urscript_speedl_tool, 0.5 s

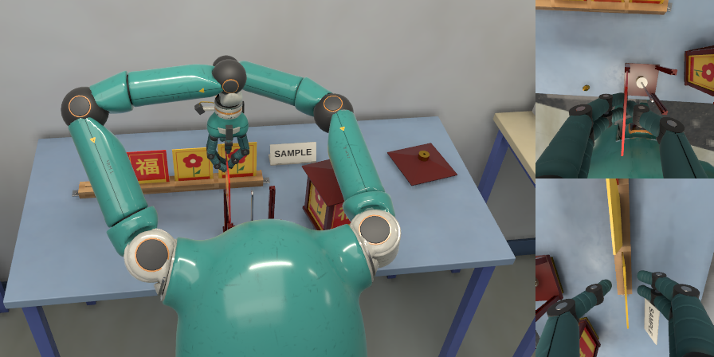R -77 1090 1315, 0 100 0, -13 0 99, 35, tips 0 -27 145, 12 25 147, -12 25 147. L -64 948 1070, -3 100 -1, 99 3 13, 0, tips 0 8 145, 12 -6 146, -12 -6 146. Base. Camera 1241, 2 68 73, 100 -3 0

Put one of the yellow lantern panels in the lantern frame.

speedl(in_tool([0.000, 0.000, 0.021, 0.00, 0.00, 0.00]), a=5) # right
rq_move(218) # right
set_thumb([0.000, 0.011, 0.000]) # right
set_index([0.000, -0.014, 0.000]) # right
set_middle([0.000, -0.014, 0.000]) # right
speedl(in_tool([0.000, 0.005, 0.148, 0.00, 0.00, 0.00]), a=5) # left
rq_move(255) # left
set_thumb([0.000, 0.000, 0.000]) # left
set_index([0.000, 0.000, 0.000]) # left
set_middle([0.000, 0.000, 0.000]) # left
set_base([0.000, 0.000, 0.000])
